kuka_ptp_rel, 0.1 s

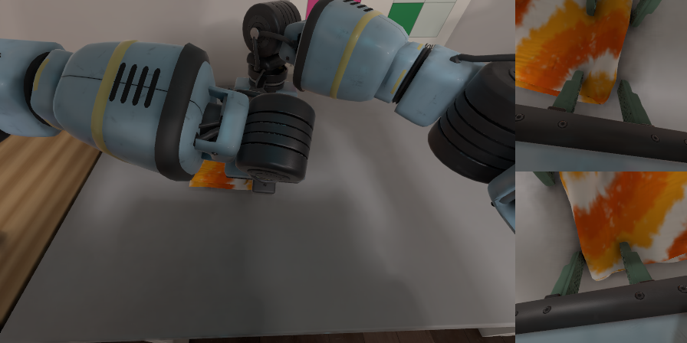R joints 128 4 -88 57 -83 93 -125, 612 -6 15, -10 8 -99, 3 100 8, 50. L joints 136 11 -99 110 68 -89 98, 511 -4 18, 51 7 -86, -3 -100 -9, 49. Torso joints 257. Base. Head 0 50. Camera 235 0 352, 64 0 -77, 0 -100 0

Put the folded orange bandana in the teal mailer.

R: PTP_REL {A1 0.01, A2 -0.10, A3 -0.02, A4 -0.12, A5 0.00, A6 0.02, A7 -0.01}
R: GRIP(45.4)
L: PTP_REL {A1 0.00, A2 0.10, A3 0.00, A4 0.08, A5 -0.02, A6 0.03, A7 0.00}
L: GRIP(45.7)
